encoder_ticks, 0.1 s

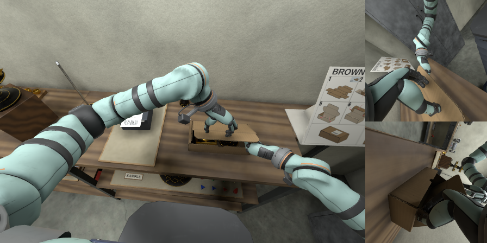R joints -2 55 -24 127 45 -25 -58, 412 -205 80, 88 1 -47, 1 100 4, 0, tips 14 31 104, 17 41 104, 3 44 105. L joints 61 23 -50 103 101 -89 9, 378 -72 159, 0 0 -100, 9 100 0, 50, tips 13 -8 105, 17 -70 105, 3 -71 105. Torso joints 307. Base. Head 6 50. Camera 102 6 577, 59 7 -81, 10 -99 -1
2028,2675,1769,3495,2561,1766,1390,0,14,31,104,17,41,104,3,44,105,2747,2313,1479,3217,3198,1031,2154,50,13,-8,105,17,-70,105,3,-71,105,307,0,0,2048,2116,2617

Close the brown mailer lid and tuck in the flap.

2028,2674,1770,3497,2561,1764,1391,0,14,34,103,16,39,103,4,43,105,2746,2313,1478,3218,3197,1031,2153,50,13,-8,105,18,-71,106,3,-71,105,307,0,0,2048,2116,2617
